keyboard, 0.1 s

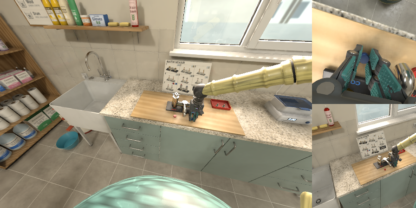R 265 578 502, 1 100 0, -98 1 21, 18. Base. Camera 612, 0 66 75, 100 0 0

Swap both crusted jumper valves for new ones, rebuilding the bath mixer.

> r5 x18
